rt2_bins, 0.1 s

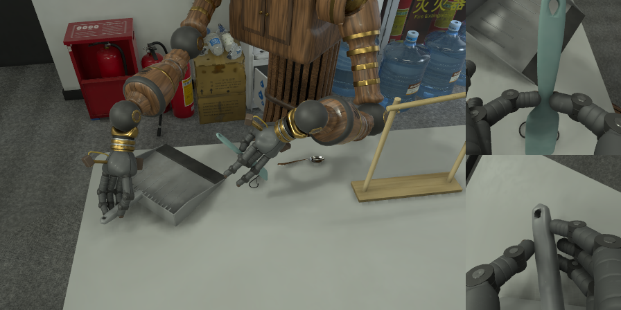R 847 60 805, 60 36 -72, 1 -89 -45, 23, tips 0 -18 145, 23 16 146, 0 23 146, -23 16 146. L 544 206 853, 29 -67 -69, -86 -49 11, 7, tips 0 15 129, 23 -78 145, 0 -10 131, -23 -78 145. Camera 1147 684 1584, -56 -46 -69, -63 78 -1

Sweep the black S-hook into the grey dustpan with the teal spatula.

0 128 128 128 128 128 128 240 128 128 128 128 128 128 128 128 128 128 128 128 124 126 128 127 127 113 255 128 128 128 128 128 128 128 128 128 128 128 128
